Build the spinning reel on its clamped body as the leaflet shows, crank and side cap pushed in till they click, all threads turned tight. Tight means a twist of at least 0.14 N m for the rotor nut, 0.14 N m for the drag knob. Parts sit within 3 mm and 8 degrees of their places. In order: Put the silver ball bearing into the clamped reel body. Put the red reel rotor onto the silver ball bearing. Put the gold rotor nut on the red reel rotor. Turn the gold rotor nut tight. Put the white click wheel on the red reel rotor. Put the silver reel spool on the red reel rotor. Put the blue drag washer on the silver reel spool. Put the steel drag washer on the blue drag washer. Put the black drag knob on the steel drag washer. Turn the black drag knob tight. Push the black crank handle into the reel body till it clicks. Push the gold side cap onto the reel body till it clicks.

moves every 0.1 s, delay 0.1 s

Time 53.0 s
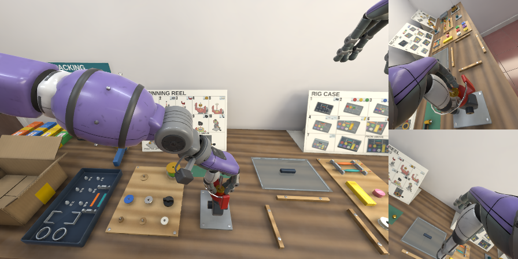C534 R587516332500600500505500600096t515488623i521606624m504606625r487607622e613517258 L517590308499600500401499483018t515469624i524436625m506436625r489457555e425516294 E503534

L500500502500539499500
L500500502500545500500
L501500502500545500500t498494498i499504499m500504499
L501500501500527499500t500498500i500501500m500501500
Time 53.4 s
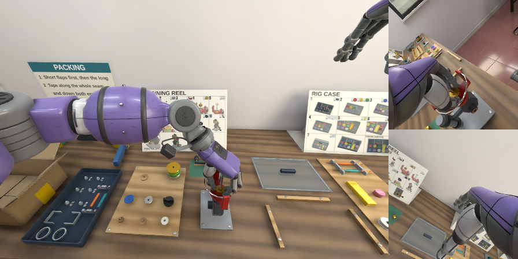C534 R587516332500600500505500600096t515488623i521606624m504606625r487607622e613517258 L517590308499600500409499541018t514469623i524436625m506435625r489457555e428535297 E503534

L500499501500505499500t500501500i500499500m500499500
L500499501501479500500t500501500m500498500
L500500501501460500500i500499500e472484491
L500499500500458499500e476474491
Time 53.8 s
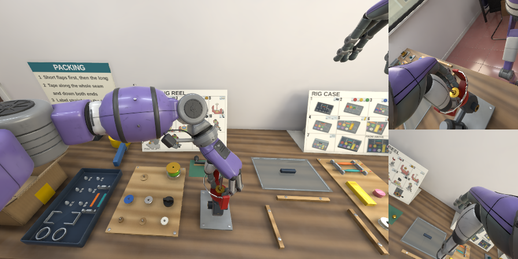C534 R587516332500600500505500600096t515488623i521606624m504606625r487607622e613517258 L517590309499600500412499548021t515470624i524434625m506434625r489457555e429537297 E503534

L500499499500462499500
L500500499500464500500
L500500499500466500500
Re500499500 L500500499500467500500e498498499
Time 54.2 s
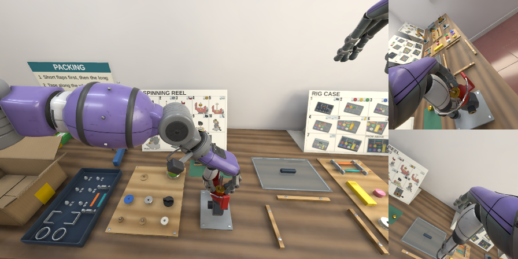C534 R587515332500600500505500600096t515488623i521606624m504606625r487607622e613517258 L517590308499600500400499491022t514471624i524434625m506434625r489457555e422525294 E503534

L500500499500464500500e500521503
L500500500500457499500
L501499501501452499500
L501499501501450500500
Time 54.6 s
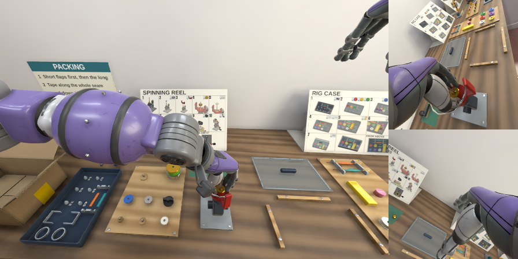C534 R587515332500600500505500600096t515488623i521606624m504606625r487607622e613516258 L517589308500600499420499439022t515470624i524434625m506433625r489457555e423527295 E503534

L501500500500450500500
L501501500500450500500e547501510
L501501500500448501500e554497507
L501500500500449502500e551496504
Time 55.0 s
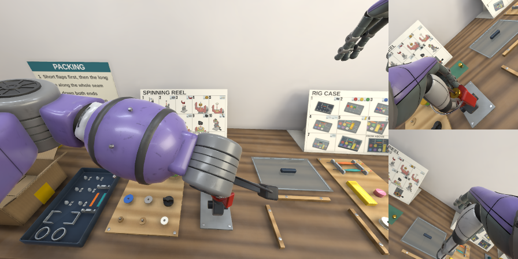C534 R587515332500600500505500600096t515488623i521606624m504606625r487607622e613516258 L517589308501600500484500401023t514472624i524434625m506434625r489457555e439530300 E503534

L501501500500450502500e550483499
L500500500500450501500t501498499e548473494
L500499500500455501500t501501500i500503500m500503500r501503511
L500500500500473501500t501496500i499501500m500501500r501503510e520499497
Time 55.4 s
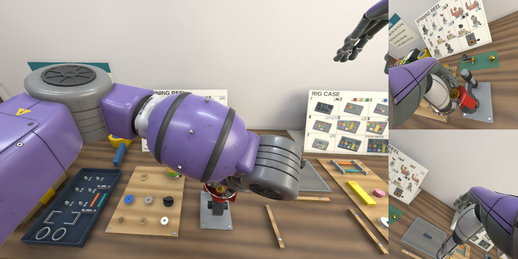C534 R587516332500600500505500600096t515488623i521606624m504606625r487607622e613517258 L518590308501600500556500417023t514472624i524434625m506434625r489457555e460524300 E503534

Lt501492499i499503499m500503499r500501507
Lt502488497i499504499m500504498r500499499
Lr500500497
Lt502488497i499505499m500505499r500500497
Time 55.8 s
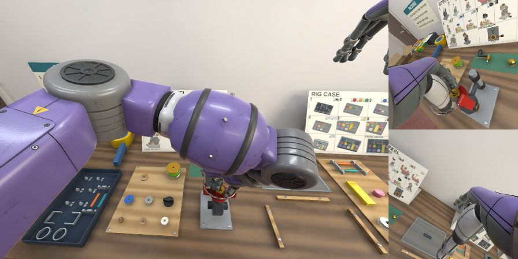C534 R587516332500600500505500600096t515488623i521606624m504606625r487607622e613517258 L518590308500600501574500433020t514470624i523436625m506436625r490460563e465524299 E503534

Lr500500497
Lm500504499
L499501500499500500500r500499497
Li500504499
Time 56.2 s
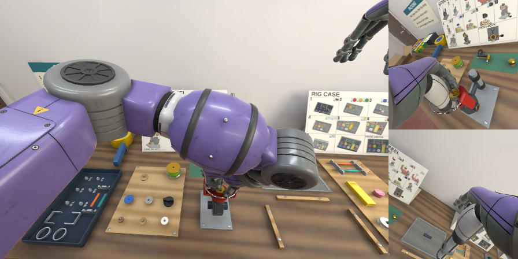C534 R587516332500600500505500600096t515488623i521606624m504606625r487607622e613517258 L518590308500600501574500433019t514470624i523437625m506437625r490460559e465524299 E503534

L500501500500507500500e499493499
L499501501500526500500r500499499e488481499
L499501501499542500500
L499501501499550500500
